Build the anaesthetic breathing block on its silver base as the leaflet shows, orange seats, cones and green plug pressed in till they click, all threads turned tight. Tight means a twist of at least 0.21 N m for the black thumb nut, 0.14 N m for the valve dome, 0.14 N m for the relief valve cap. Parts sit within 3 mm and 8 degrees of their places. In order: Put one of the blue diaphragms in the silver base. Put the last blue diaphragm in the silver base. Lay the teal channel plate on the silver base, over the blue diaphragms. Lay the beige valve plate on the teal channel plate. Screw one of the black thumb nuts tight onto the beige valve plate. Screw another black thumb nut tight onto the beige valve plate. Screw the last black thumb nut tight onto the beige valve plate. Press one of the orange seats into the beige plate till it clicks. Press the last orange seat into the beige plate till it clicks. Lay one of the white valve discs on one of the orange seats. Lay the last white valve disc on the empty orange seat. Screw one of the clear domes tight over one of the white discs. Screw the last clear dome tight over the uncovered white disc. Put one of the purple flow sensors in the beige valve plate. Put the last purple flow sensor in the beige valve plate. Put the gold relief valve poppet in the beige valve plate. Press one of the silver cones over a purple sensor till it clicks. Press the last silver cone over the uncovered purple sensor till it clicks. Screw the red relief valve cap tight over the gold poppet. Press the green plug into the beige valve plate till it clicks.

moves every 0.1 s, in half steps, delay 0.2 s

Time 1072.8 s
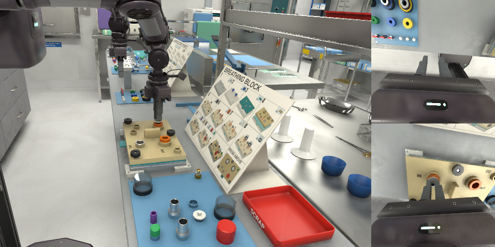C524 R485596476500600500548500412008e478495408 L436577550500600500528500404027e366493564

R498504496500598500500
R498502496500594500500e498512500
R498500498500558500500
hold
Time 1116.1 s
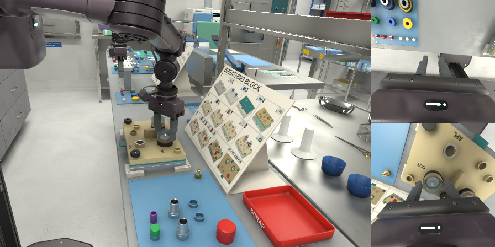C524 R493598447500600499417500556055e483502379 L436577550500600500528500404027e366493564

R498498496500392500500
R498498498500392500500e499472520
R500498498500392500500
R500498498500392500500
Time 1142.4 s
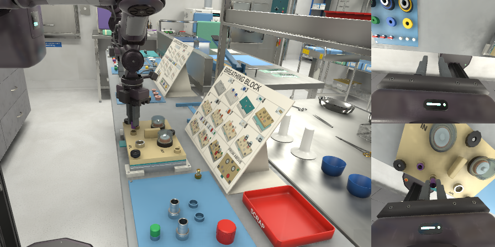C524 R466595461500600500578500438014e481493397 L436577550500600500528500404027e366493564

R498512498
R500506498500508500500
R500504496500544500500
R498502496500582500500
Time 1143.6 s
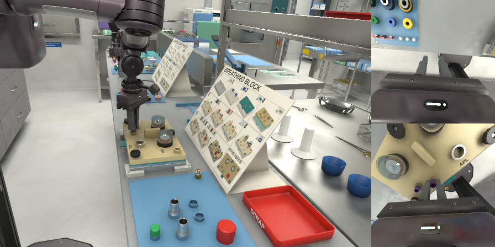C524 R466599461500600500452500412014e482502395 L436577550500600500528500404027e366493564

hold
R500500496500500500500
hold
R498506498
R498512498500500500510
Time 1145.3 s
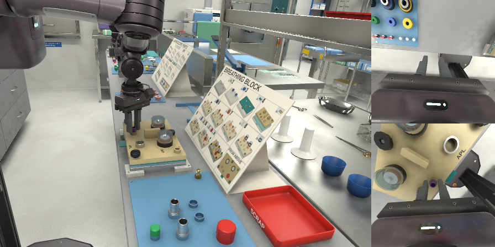C524 R465601461500600500438500422024e481504395 L436577550500600500528500404027e366493564

R504464494e502474498
R521446481500492500500e507442486
R542440464500484500500e505418470
R566460443500476500500e502426452
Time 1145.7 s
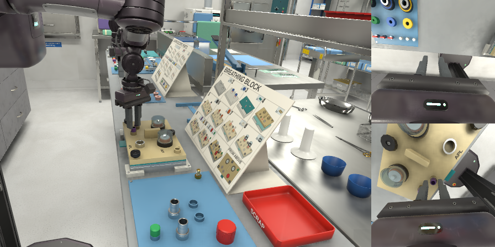C524 R466597461500600500438500422024e482501395 L436577550500600500528500404027e366493564

R585486430500468500500e501456438
R591498424500466500500e499480438
R593500424500466500500e497486442
R593500426500466500500e496488450
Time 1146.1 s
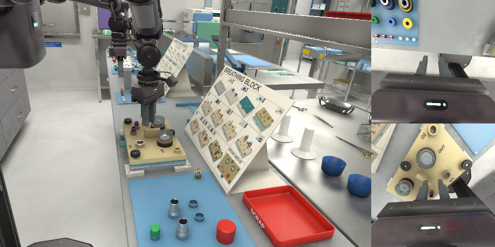C524 R483589448500600500456500410024e482486384 L436577550500600500528500404027e366493564

R591498426500466500500e494488458
R591498426500466500500e493486466
R591500428502466500500e495500470
R579516434500470498500e501524482
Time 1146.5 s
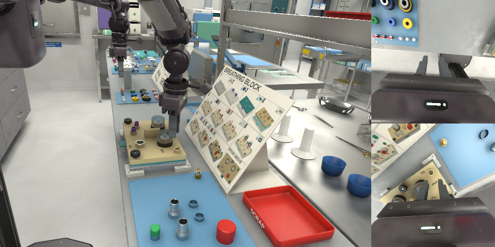C524 R504589432500600500481500402024e481483372 L436577550500600500528500404027e366493564

R562538447500476498500e504538492
R535560470500486500500e506550504
R510568490
R498552498
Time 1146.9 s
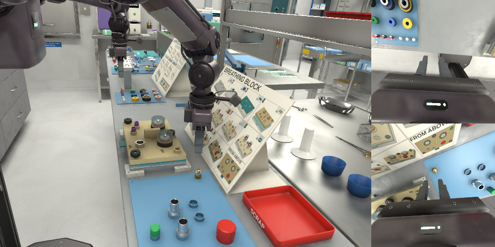C524 R520595419500600500501500400024e481487366 L436577550500600500528500404027e366493564

R496532498
R498514498
hold
hold
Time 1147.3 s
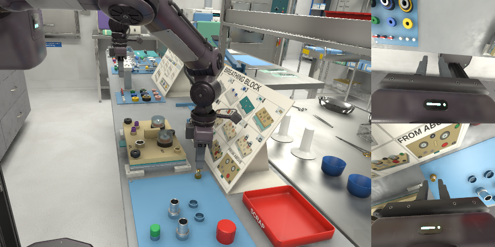C524 R520605418500600500502500400024e482495368 L436577550500600500528500404027e366494564

R498512498
R498526498
R498528498
R498522498
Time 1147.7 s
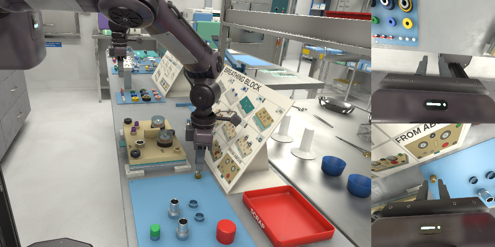C524 R520608419500600500502500400024e482496369 L436577550500600500528500404027e366494564

R496512496
R498502496
hold
R498500498500500500476
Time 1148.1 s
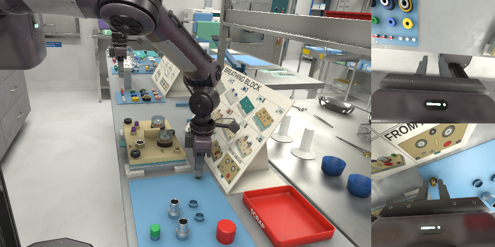C524 R520612418500600500502500400024e482499370 L436577550500600500528500404027e366494564

hold
hold
hold
hold
hold
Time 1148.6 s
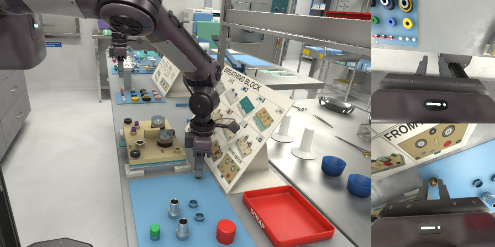C524 R520612419500600500502500400024e482499370 L436577550500600500528500404027e366494564

hold
hold
R500482498
R498460498
R494428500502498500500
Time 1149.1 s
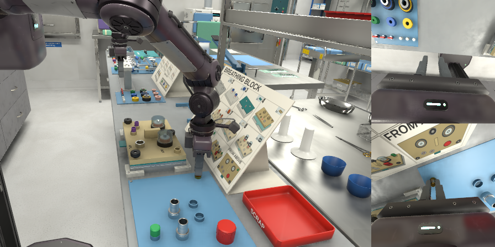C524 R520612419500600500502500400010e482499370 L436577550500600500528500404027e366494564

R482408505500492500500
R451418520500478500500
R417442536500466500500
R400460544498458500500e498466508
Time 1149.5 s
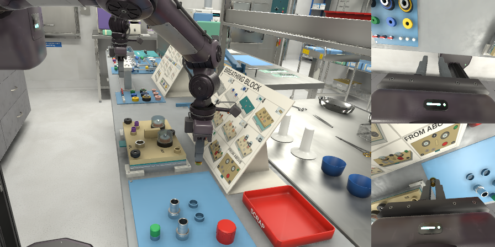C524 R519598419500600500505500400010e481491366 L436577550500600500528500404027e366494564

R396466549500456500500e501472520
R396468549500456502500e501476526
R396470547500456502500
R400476544500456502500
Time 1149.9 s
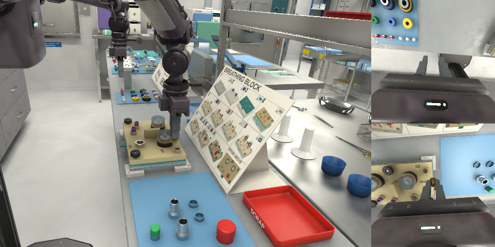C524 R498587429501600500534500406010e480483366 L436577550500600500528500404027e366493564

R412492540500462500500
R443528525500476500500
R476558509
R494554500502498502500
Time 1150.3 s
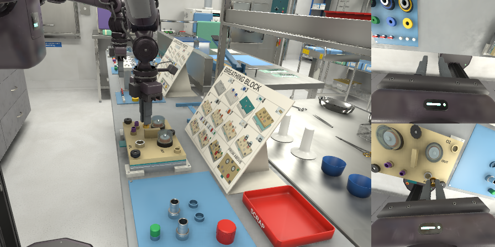C524 R477583439501600500563499422010e481480374 L436577550500600500528500404027e366493564

R500532496
R498514496
hold
R498498498
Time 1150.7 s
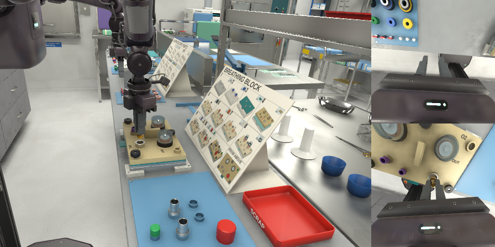C524 R474593441500600500566500425010e482486377 L437577550500600500528500404027e366493564

hold
hold
hold
hold
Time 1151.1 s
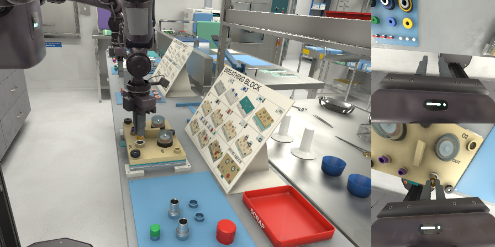C524 R474594441500600500566500425010e482486378 L436577550500600500528500404027e366493564

R500498498
R500498498
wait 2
R500510496
R498518496
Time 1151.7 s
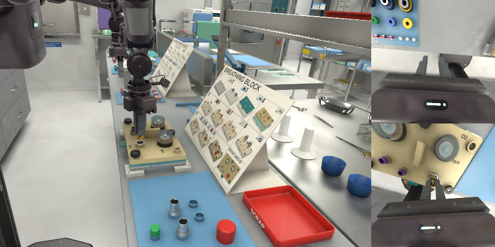C524 R474594441500600500566500425010e482486378 L436577550500600500528500404027e366493564

R498514496
R498508498500506500500e500502510
R498504498500544500500e500510506
R498504498500586498500
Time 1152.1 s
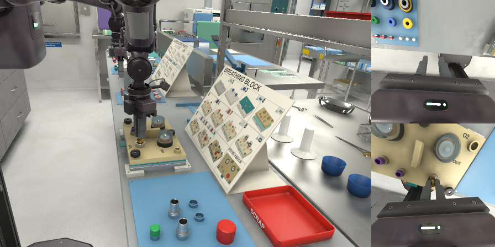C524 R474597441500600500566500425010e483488378 L436577550500600500528500404027e366493564

R498504498500602500500
R500502498500604500500
R500500498500606500500e502524492
R498500498500598500500
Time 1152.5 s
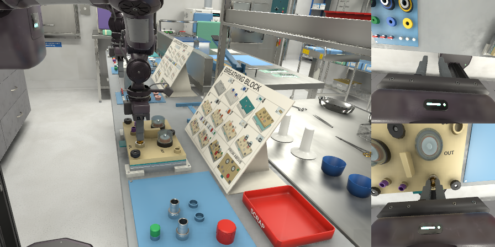C524 R474598441500600500518500402010e483492377 L436577550500600500528500404027e366494564

R498500498500560500500
hold
hold
hold
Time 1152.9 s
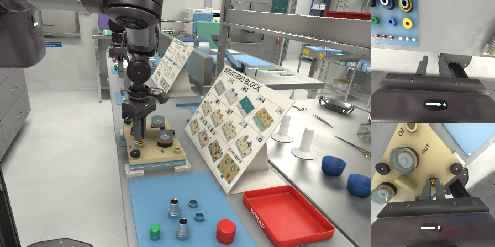C524 R474598441500600500453500412010e483497375 L436577550500600500528500404027e366493564

hold
hold
hold
R496498498
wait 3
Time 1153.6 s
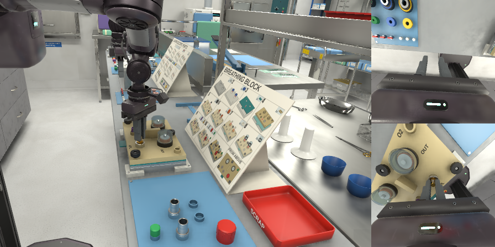C524 R474598441500600500453500412010e483497375 L436577550500600500528500404027e366493564

R500504498
R500508498
R498510496
R498510496500502498510
hold
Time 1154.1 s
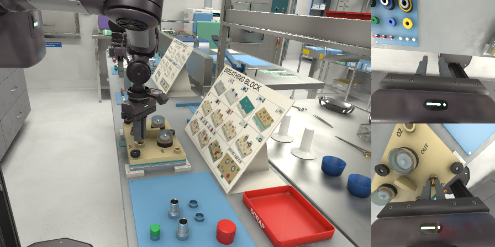C524 R474599441500600500453500412010e483498375 L436577550500600500528500404027e366493564

R500500498500500500500
hold
hold
hold
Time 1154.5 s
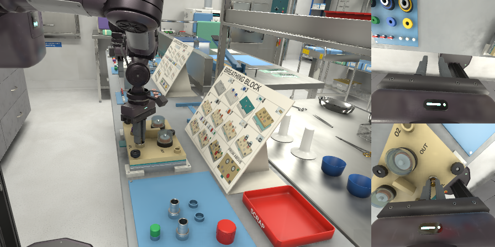C524 R474601441500600500452500412010e483499376 L436577550500600500528500404027e366493564

hold
hold
R498482496
R502466490500498500500
R516464463500486500500
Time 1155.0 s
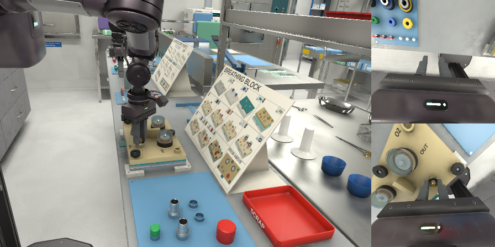C524 R474601441500600500452500412020e483499376 L436577550500600500528500404027e366493564

R529470433500474500500e489468436
R540484408500468500500e482468417
R545500396500462500515 Le506494500
R549510392500460500500
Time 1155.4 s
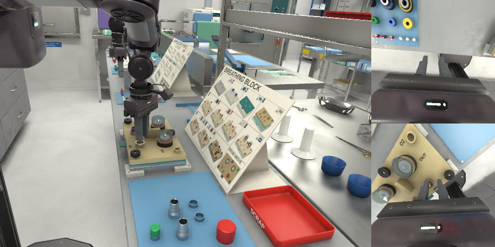C524 R478594433500600500462500408020e482493367 L436577550500600500528500404027e366493564

R549510394500460500500
R549506396500460500500
R549508396500460500500
R549510394500460500500
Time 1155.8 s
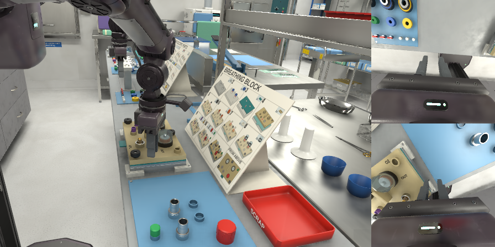C524 R489595410500600500490500400026e474491347 L436577550500600500528500404027e366493564

R547510396500460500500e460516446
R540514410500466500500e468520459
R529518431500474500500e481512477
R516520463500486498500e496508496
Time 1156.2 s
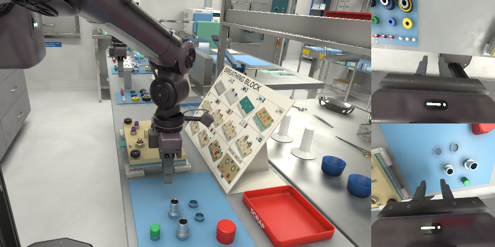C524 R500597387500600500521501402035e465492332 L436577550500600500528500404027e366493564

R504520490e504510504
R498512502
hold
hold
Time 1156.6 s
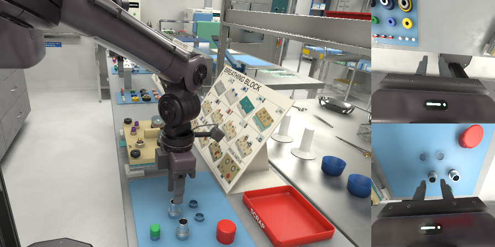C524 R504602378500600501532501405035e462494329 L436577549500600500528500404027e366493564

hold
R498508498
R498520500
R498532500
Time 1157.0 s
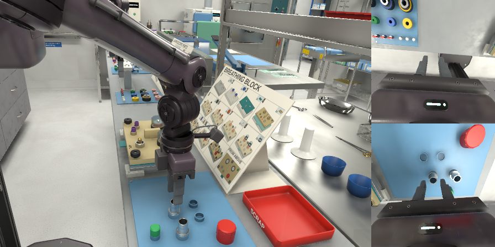C524 R504602378500600500532500405035e462495329 L436577550500600500528500404027e366493564

R498536500
R498530498
R498518498
R498508500
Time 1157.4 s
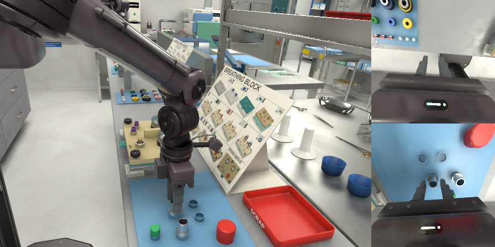C524 R504609378500600500532500405035e464497331 L436577550500600500528500404027e366493564

hold
hold
R498498500500500500464
hold
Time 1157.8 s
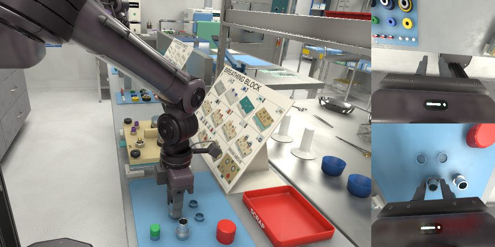C524 R504611378500600500532500405035e464498332 L436577550500600500528500404027e366493564

hold
hold
hold
hold
hold
